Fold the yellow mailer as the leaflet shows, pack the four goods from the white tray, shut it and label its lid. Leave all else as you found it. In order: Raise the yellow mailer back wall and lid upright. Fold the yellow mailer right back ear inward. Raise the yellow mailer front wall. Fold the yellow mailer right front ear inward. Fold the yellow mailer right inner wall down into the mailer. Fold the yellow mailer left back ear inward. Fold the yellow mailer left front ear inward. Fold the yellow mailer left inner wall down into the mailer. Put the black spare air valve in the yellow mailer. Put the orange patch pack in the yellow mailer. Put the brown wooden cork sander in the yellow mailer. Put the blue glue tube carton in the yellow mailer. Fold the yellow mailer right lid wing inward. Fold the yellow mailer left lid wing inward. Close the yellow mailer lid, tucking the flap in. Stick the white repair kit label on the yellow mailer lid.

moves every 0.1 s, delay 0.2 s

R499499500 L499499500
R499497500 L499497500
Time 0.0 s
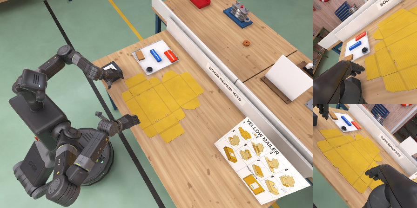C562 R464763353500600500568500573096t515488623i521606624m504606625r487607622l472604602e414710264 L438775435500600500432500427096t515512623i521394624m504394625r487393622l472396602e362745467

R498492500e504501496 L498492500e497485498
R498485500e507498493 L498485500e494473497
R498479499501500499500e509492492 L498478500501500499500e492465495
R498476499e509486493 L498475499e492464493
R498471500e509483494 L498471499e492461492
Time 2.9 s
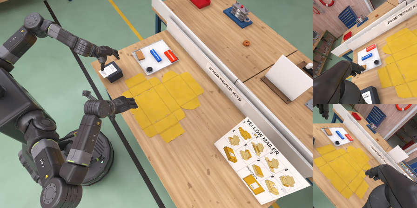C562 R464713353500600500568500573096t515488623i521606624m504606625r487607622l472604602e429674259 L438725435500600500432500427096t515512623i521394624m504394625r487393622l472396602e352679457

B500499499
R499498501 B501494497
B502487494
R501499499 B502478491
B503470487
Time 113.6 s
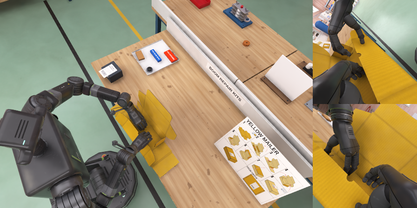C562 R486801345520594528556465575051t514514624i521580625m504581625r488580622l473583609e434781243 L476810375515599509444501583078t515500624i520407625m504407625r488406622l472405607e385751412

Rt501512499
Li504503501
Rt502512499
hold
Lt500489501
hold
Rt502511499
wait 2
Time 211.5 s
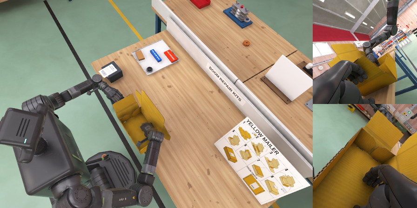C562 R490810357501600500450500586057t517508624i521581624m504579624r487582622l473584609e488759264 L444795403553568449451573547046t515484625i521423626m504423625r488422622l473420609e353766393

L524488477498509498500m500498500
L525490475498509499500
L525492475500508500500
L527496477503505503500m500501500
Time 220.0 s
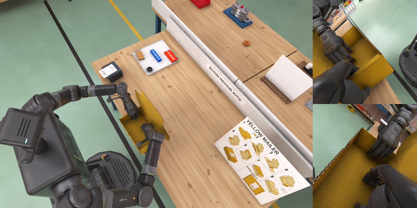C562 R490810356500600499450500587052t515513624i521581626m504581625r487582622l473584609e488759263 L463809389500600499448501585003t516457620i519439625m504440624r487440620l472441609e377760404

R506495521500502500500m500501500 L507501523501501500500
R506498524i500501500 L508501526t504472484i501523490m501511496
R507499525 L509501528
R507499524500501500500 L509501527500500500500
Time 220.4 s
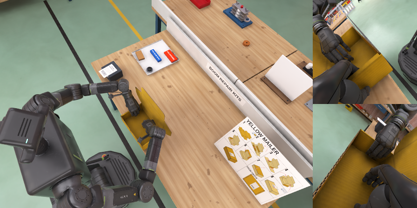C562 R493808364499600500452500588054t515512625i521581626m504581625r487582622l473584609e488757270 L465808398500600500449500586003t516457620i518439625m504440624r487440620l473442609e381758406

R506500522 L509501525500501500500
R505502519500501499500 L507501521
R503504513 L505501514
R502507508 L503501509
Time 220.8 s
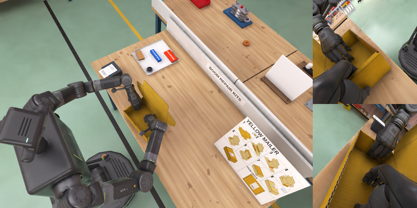C562 R495808373499600499453500588054t515512625i521581626m504581625r487582622l473584609e487754281 L468808408500600499450501587002t517457620i516439625m504441624r487442620l473443609e387755408

R501510503
R500512501
R500511498
hold
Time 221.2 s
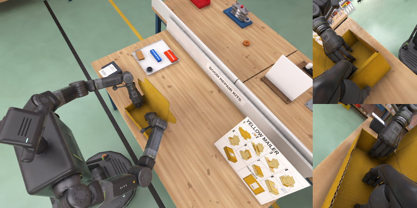C562 R495810376500600500453500588054t516511625i521580625m504581625r487582622l473584609e486754284 L469808410500600500450500587002t517457620i516439625m504441624r487442620l473443609e389754408

Rt499503499i499503500
Lt503472484i504523490m501510495r500500501
Ri499504500
Rt498504500 L500501500501499501500t501485493i504513496m500505498
R500510497499501500500t498505500 L501500500503496501500t501500500i501500500m500500501r500500499
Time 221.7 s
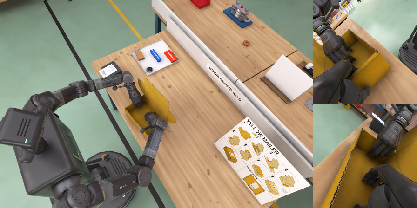C562 R495810376500600500453500588055t516510624i521580625m504581625r487582622l473584609e486754284 L469808410500600500450500587002t516457620i516439624m504441624r487442621l473443609e389754408

Ri499504501 L501500499504494502500t500501500i500499500m500499500r500499499l500499500
Ri499504501m499501501 L500500499504493502500t500501500i498499500m500499500r500498499l500498500
Rt498506501 L500498500503493502500t500501499i499499499m500498499r500498500l500497500
L501494500503494502500t500502500i499498500m500498500r500497500l500496500
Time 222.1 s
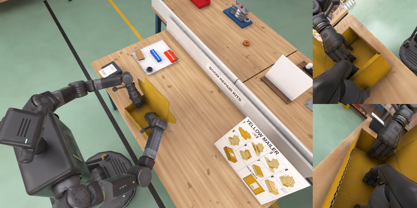C562 R495810376500600500454499589055t515511624i521580625m504581625r487582622l473584609e486754284 L469808410498600504445495583007t517460621i516437625m504439625r487440620l473442609e387754408

Ri500505500 L502486499501496501500t500504500i499497500m500497500r500496500l500496500
Rt499505500 L503475498499498499500t500503500i500499500
L503468498497498498500t500504501i501500500l500497500
L502465498496497497500t499506502r500499501l500494500
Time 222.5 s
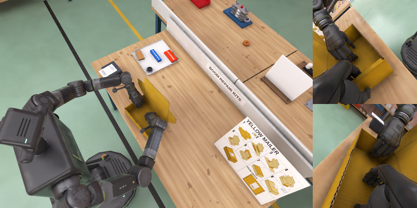C562 R495810376500600500454500589055t515512625i521581626m504581625r487582622l473584609e486754284 L469803410496600505440493580013t516463621i516434625m503435625r487436620l473437609e385753409

Rm500500501 L499471501494494495500t499506502i502500500m501499500r500499501
L496480504492489492500t499505502r500499501
L494489506490485491500t499504501i503499500m500499500r500499501
L492493507489484490500t500503501
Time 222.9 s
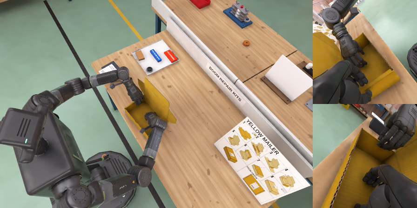C562 R495810376500600500454500589055t515512625i521583625m504581625r487582622l473584609e486754284 L469792410503600498433504574019t515469623i518435625m504434625r487435621l473432609e380752411

L494498506491487492500t500502501i502499500r500499500
Ri500502500 L497504504494492495500
Rt499506499i501501500 L500508501
L501509500
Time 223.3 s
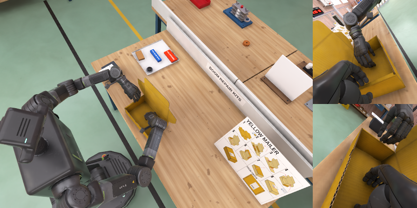C562 R495810376500600500454500589055t515511625i521583625m504581625r487582622l473584609e486754284 L466791412516598488422520560023t515472624i520434625m504434625r487434621l473431609e371755409

Rt499507499m500501501 L501510500
L500512500m500499502
Ri500499500 L500514500
Rt500503500 L499516501
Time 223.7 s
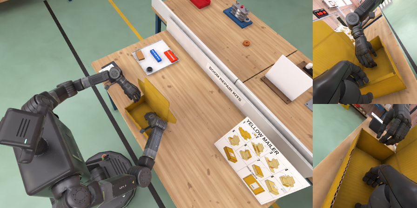C562 R495810376500600501454499589053t514514624i521583625m504581625r487582622l473584609e486754284 L467792412518598487423522559023t515472624i520434625m504435623r487433621l473431609e371756408

L499518501m500498504
Rt500501501 L499519501m500497505
Rt501501501i500498500 L499519501
Rt501500501 Lm499496506
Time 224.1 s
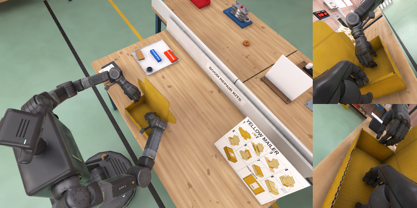C562 R495810376500600501454499589052t514515624i521583625m504581625r487582622l473584609e486754284 L467792411520597487423523559023t515472624i520434625m505435622r487433621l473431609e371756408

Rt501499501 Lm499495507
Rm500501500
Rt502498500 Lm499494507
Rt502497500 L498520501m499493507
Lm499492508
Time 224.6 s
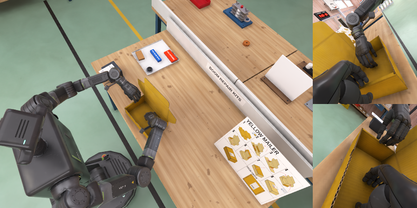C562 R495810376501600500454500589051t514515624i521581625m504581625r487582622l473584609e486754285 L467792411520597487423524559022t515472624i520434625m504436623r487433621l473431609e371757408

R501509497t503496500 L498518501t500504500i501497501m499488508r500496500l500496500
R501499497t503496501 L499510501t500509500i501491500m498480507r500491500l500491500
R501485497t503495501m501501501 L498501500501499505500t500513500i500488500m498473505r500488500l500489500
R501464498 L495491501502496506500m498474504l500491500
R503447497t499500500m500499500 L488479503502493506500m500489499
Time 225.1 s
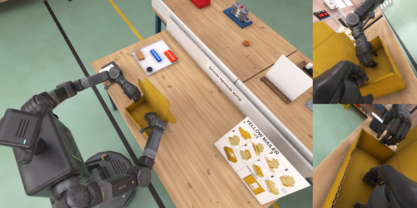C562 R495809376500600499454501589055t516511625i521581625m504583626r487582622l473584609e486754283 L466792412518598488422522559041t515480624i521426625m503423629r487425621l473423609e370756408

R504444489500502500500t498502499 L476471509504489508500m501506497
R508448482500504500500 L467471513506485509500m501510497
R515460470501509501500 L466474518506482510500m501508498
R523472460501513501500e515496459 L470480521504481509500
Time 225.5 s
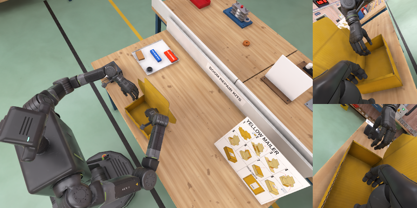C562 R497791374500600499456501590054t515512624i521581625m504582626r487582622l473584609e491750280 L460784415511599492415513550053t515486624i521421625m503415627r487421621l472419609e365753411

R530484449501516502500 L477486526503480507500
R532488445501518502500 L482491529502479504500
R530491442501519501500 L486496532501479502500
R527493441501520501500 L489499534500479501500
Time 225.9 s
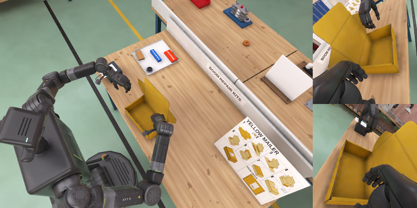C562 R509779355499600501476498597054t515513624i521581625m504582626r487582622l473584609e498749259 L448777426500600500402500522050t515486624i521421625m504420626r487421621l472419609e351743415

R524496439500521501500 L490500536500478500500
R521498438500521501500 L491501535501478500500
R518500437500522501500 L491500536501478500500
R515502437499522501500 L491500535501478500500
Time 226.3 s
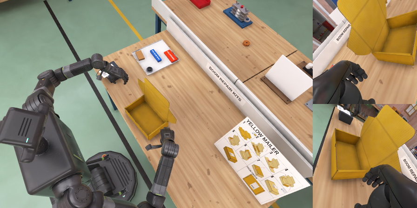C562 R519777332498600503504497600054t515513624i521581625m504582626r487582622l473584609e496748235 L443777440500600500400500492050t515486624i521421625m504420626r487421621l472419609e347741415

R515503436499523501500 L491500536500478500500
R514503435499523501500 L491501535500478500500
R514504436499523501500 L491500536501478500500
R513504440499521500500 L492500534501479500500
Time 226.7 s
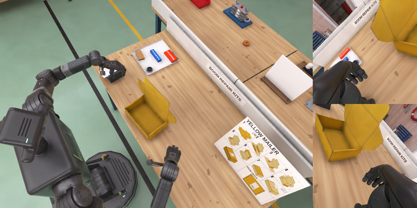C562 R525778307498600503535498594054t515513624i521581625m504582626r487582622l473584609e488742212 L439778455500600499407500463050t515486624i521421625m504420626r487421621l472419609e347740415

R508502462500514500500 L495500521501487500500
R503500484 L498500508
R501500498 L500500501500499501500
hold
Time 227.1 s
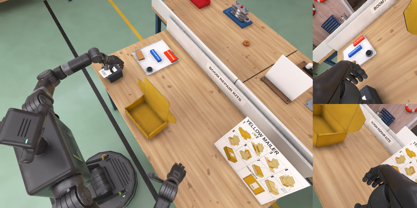C562 R529779290498600503554498584054t515513624i521581625m504582626r487582622l473584609e482732198 L437778464500600500416500445050t515486624i521421625m504420626r487421621l472419609e348741416

hold
hold
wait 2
R499499498 L499499499
R499499497 L498498499
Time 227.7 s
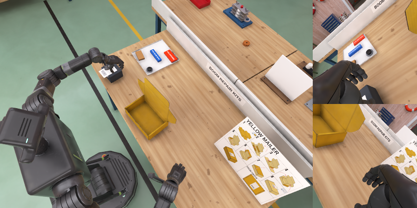C562 R529779290498600503553498584054t515513624i521581625m504582626r487582622l473584609e482732199 L437778464499600500417499445050t515486624i521421625m504420626r487421621l472419609e348741416

hold
hold
hold
hold
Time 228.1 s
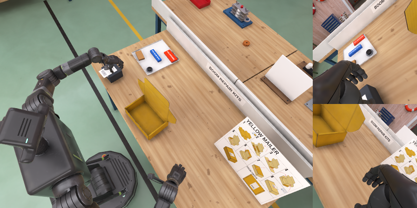C562 R529779290498600503553498585054t515513624i521581625m504582626r487582622l473584609e482732198 L436777464500600500417499445050t515486624i521421625m504420626r487421621l472419609e347740416

B499503497
B497509490
B495517482
B493526474
B492534467
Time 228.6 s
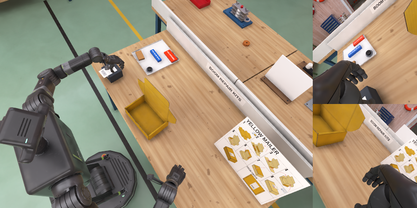C562 R527780288498600503556498583054t515513624i521581625m504582626r487582622l473584609e477732198 L439777464499600500415499447050t515486624i521421625m504420626r487421621l472419609e348740419

R497498502 B490540460
B488547453
B487552448
B487557443
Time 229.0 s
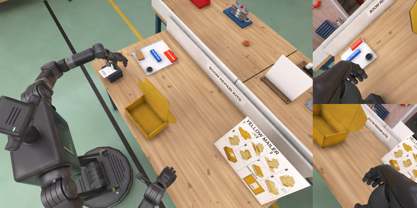C562 R512779286499600503565498576054t515513624i521581625m504582626r487582622l473584609e453732202 L444777471499600500410499457050t515486624i521421625m504420626r487421621l472419609e350740436

B486561439
B485565435
B485567433
B485568432
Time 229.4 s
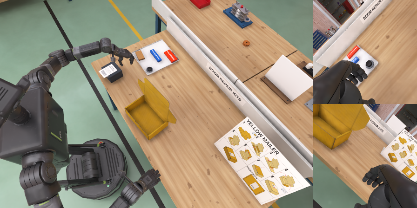C562 R490779285499600503577498564054t515513624i521581625m504582626r487582622l473584609e417731213 L456777479499600500404499474050t515486624i521421625m504420626r487421621l472419609e356740462

R501500501 B485567432
B485566434
B485565436
B485561439
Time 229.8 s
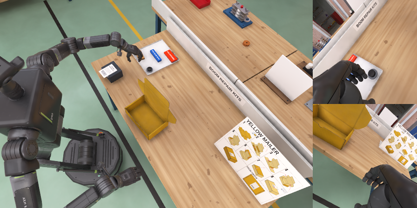C562 R465779289500600503588498547054t515513624i521581625m504582626r487582622l473584609e379731233 L470777486500600500400500493050t515486624i521421625m504420626r487421621l472419609e370740489

B487557443
B488552448
B489546453
B490540459
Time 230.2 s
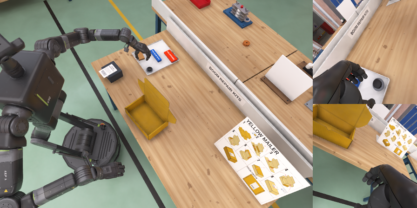C562 R445779297501600503595498532054t515513624i521581625m504582626r487582622l473584609e351731256 L483777491500600500401500510050t515486624i521421625m504420626r487421621l472419609e385740509

B491533466
B493526474
B495518482
B497510490
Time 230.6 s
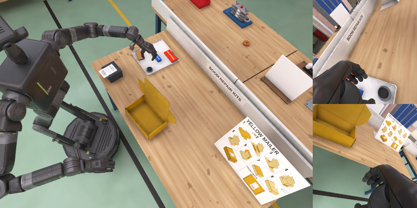C562 R433779303501600503598498521054t515513624i521581625m504582626r487582622l473584609e335731271 L492778491499600500402499521050t515486624i521421625m504420626r487421621l472419609e396740520

hold
hold
L500499498
hold
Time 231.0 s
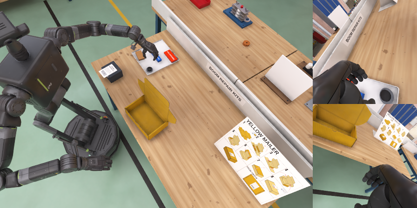C562 R431779304501600503598498520054t515513624i521581625m504582626r487582622l473584609e333731274 L493777491499600500403499522050t515486624i521421625m504420626r487421621l472419609e398740522

hold
hold
hold
hold
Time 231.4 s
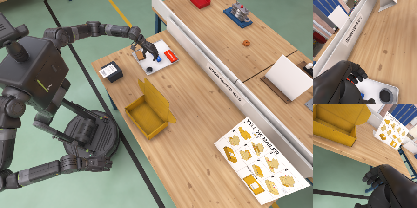C562 R431779304501600503598498520054t515513624i521581625m504582626r487582622l473584609e333731274 L493778491499600500403499522050t515486624i521421625m504420626r487421621l472419609e397740522

hold
L499522498
L498541498500499499500
L498538498
hold
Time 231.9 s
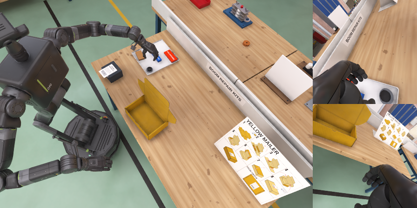C562 R431779304501600503598498520054t515513624i521581625m504582626r487582622l473584609e333732274 L493783491499600500403499522050t515486624i521421625m504420626r487421621l472418609e396743521

hold
hold
hold
hold
L500499501
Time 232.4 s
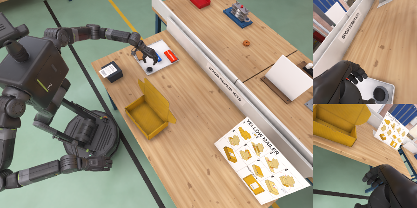C562 R431779304501600503598498520054t515513624i521581625m504582626r487582622l473584609e333732274 L493789490500600500402500521050t515486624i521421625m504420626r487421621l472418609e395745520

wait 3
L500517500
L500533500
L499541500
L500536500
